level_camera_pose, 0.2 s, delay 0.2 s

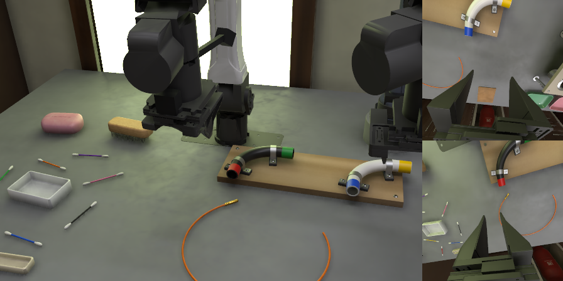R -35 358 640, 2 100 9, 93 1 -36, 30. L 254 358 539, 4 100 1, 96 -4 -28, 75. Camera 493, -2 51 86, 100 5 0
R491589410502600509593501464030 L564589385504600501596496472075

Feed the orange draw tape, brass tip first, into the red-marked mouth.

R491605404503600509587502451030
